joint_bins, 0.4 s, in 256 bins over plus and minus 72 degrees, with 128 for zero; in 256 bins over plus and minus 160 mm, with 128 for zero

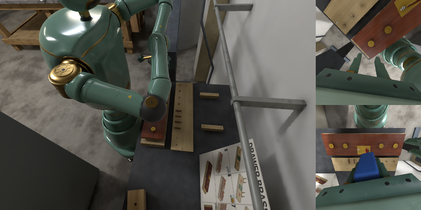R joints 91 18 -81 117 131 -123 128, 354 -24 249, -1 -1 -100, -24 97 0, 42. L joints 112 36 -122 136 103 -77 -112, 318 144 163, 0 0 -100, -79 -61 0, 38. Torso joints 324. Base. Camera 451 -567 811, -13 56 -82, 99 14 -6

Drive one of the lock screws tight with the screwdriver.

123 128 129 128 125 126 129 64 124 129 126 126 123 129 127 89 128 128 128 128
